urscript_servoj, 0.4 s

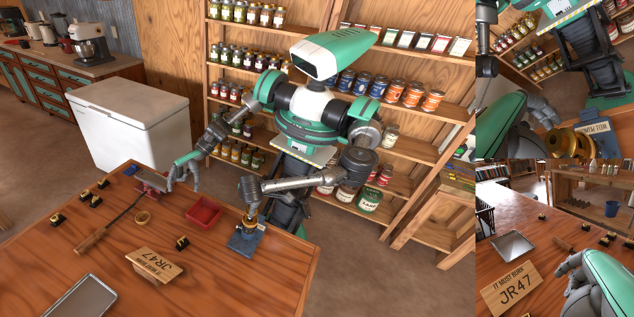R joints 46 26 -33 104 11 -88 95, 611 -141 212, 47 41 -78, 66 -75 0, 48, tips 15 4 125, 15 90 126, 6 43 74, -10 40 66, -21 39 60. L joints 92 17 -91 53 126 -103 -110, 489 64 169, 0 -2 -100, 87 50 -1, 40, tips 15 -19 124, 23 -74 125, 6 -74 125, -10 -40 66, -21 -39 59. Torso joints 369. Base. Camera 944 328 794, -62 -47 -62, -64 77 6
servoj([0.7995, 0.4497, -0.5833, 1.8113, 0.1988, -1.5316, 1.6635]) # right
rq_move(128) # right
set_thumb([0.015, 0.004, 0.125]) # right
set_index([0.015, 0.090, 0.126]) # right
set_middle([0.006, 0.043, 0.074]) # right
set_ring([-0.010, 0.040, 0.066]) # right
set_little([-0.021, 0.039, 0.060]) # right
servoj([1.6016, 0.2941, -1.5837, 0.9305, 2.1985, -1.7989, -1.9145]) # left
rq_move(148) # left
set_thumb([0.015, -0.019, 0.124]) # left
set_index([0.023, -0.074, 0.125]) # left
set_middle([0.006, -0.074, 0.125]) # left
set_ring([-0.010, -0.040, 0.066]) # left
set_little([-0.021, -0.039, 0.059]) # left
set_torso([0.369])
set_base([0.000, 0.000, 0.0000])

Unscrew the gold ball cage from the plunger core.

servoj([0.8025, 0.4487, -0.5827, 1.8127, 0.1999, -1.5351, 1.6624]) # right
rq_move(126) # right
set_thumb([0.015, 0.003, 0.125]) # right
set_ring([-0.010, 0.040, 0.067]) # right
servoj([1.7296, 0.0546, -1.9014, 0.7263, 2.2451, -2.0071, -2.5570]) # left
set_thumb([0.015, -0.018, 0.124]) # left
set_index([0.024, -0.075, 0.125]) # left
set_torso([0.368])
